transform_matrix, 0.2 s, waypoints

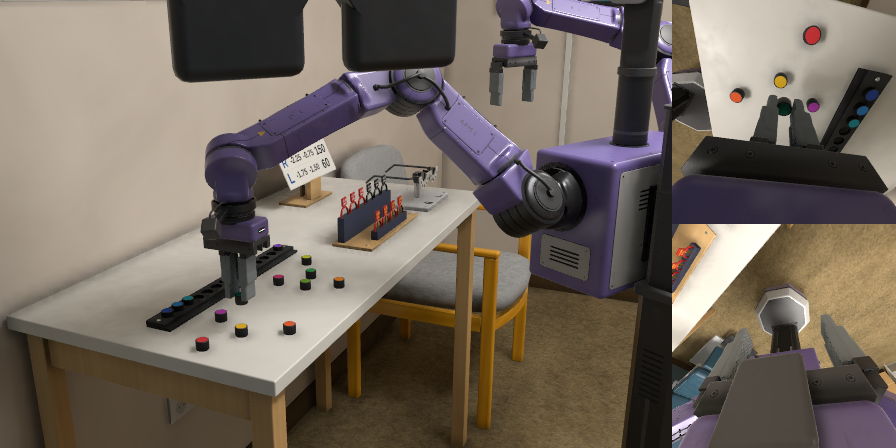R 416 -80 1094, 0 0 -100, 0 -100 0, 94. L 244 718 871, -1 0 -100, 86 50 -1, 20. Base. Camera -727 1169 1309, 80 -53 -30, -56 -83 -2
right matrix: 1.000 -0.001 0.001 0.416 -0.001 -1.000 0.000 -0.080 0.001 0.000 -1.000 1.094; gripper: 0.094
left matrix: -0.504 0.863 -0.008 0.244 0.863 0.504 -0.003 0.718 0.001 -0.008 -1.000 0.871; gripper: 0.020
base: 0.000 0.000 0.000

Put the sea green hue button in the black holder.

right matrix: 1.000 -0.001 0.000 0.416 -0.001 -1.000 0.000 -0.080 0.000 0.000 -1.000 1.094
left matrix: -0.505 0.863 -0.001 0.319 0.863 0.505 -0.001 0.725 0.000 -0.001 -1.000 0.867; gripper: 0.000
base: 0.000 0.000 0.001
